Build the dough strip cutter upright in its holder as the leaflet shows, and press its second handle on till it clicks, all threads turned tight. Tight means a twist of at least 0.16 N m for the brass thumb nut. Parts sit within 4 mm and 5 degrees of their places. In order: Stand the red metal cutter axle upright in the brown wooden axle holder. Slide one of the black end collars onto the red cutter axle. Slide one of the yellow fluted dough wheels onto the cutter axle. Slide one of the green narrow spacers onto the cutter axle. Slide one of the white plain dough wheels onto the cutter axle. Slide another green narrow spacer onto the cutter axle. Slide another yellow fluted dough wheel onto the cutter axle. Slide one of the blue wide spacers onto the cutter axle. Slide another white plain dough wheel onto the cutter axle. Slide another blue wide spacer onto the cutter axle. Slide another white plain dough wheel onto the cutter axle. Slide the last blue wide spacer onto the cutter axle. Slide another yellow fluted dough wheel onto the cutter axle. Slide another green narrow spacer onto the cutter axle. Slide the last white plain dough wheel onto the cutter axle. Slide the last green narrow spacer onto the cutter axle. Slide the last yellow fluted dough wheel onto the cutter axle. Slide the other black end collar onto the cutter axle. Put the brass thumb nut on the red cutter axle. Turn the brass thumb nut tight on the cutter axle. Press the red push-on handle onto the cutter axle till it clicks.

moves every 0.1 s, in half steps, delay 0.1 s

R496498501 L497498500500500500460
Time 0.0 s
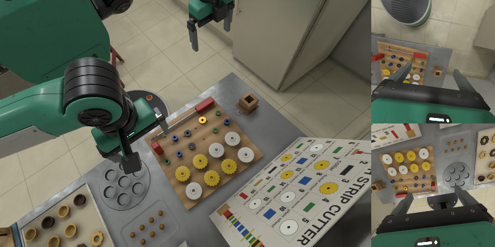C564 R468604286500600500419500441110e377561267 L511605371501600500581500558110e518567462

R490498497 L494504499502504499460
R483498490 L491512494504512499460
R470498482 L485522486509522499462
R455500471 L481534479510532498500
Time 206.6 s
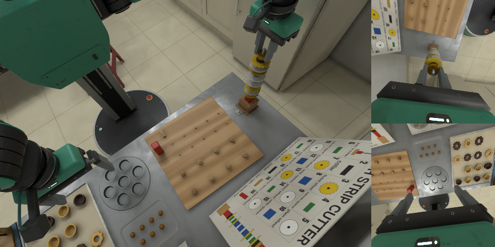C564 R437603265500600500419500441110e345564254 L545603350501600500452501587027e526572437

L496498501500602500500e501500494
L496498501500602500500
L496498501500602500500
L498498501500604500500
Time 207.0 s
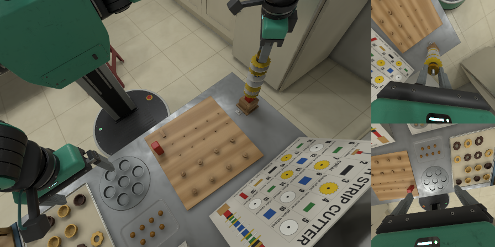C564 R437603265500600500419500441110e345564254 L545603350501600500527500596027e526573437

L498498501500602500500e501502494
L496498501500600500500
L496498501500602500500
L497498500500602500500e501502492
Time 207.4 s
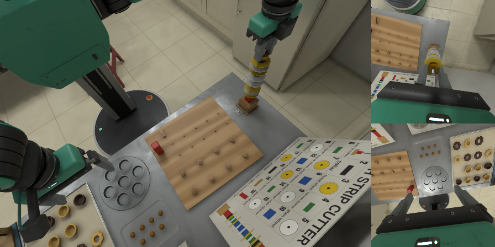C564 R437603265500600500419500441110e345563254 L545603350501600500587499549027e526574436

L497498500500602500500
L496498501500602500500
L497498502500602500500e501500494
L498498501500602500500
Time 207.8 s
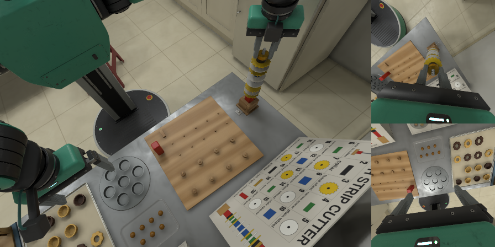C564 R437603265500600500419500441110e345564254 L545603349501600500596499473027e527575436

L497498500500602500500
L496498501500602500500e501502494
L496498501500604500500
L496498501500602500500
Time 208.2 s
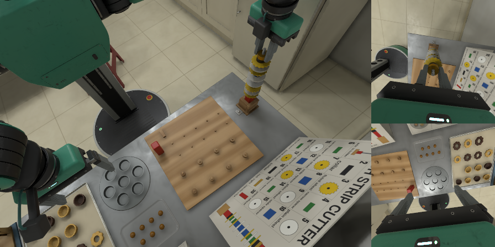C564 R437603265500600500419500441110e345563254 L545603350501600500548500413027e527575436

L497498500500602500500e501502494
L497498500500602500500
L497498502500602500500
L497498502500602500500e501502494
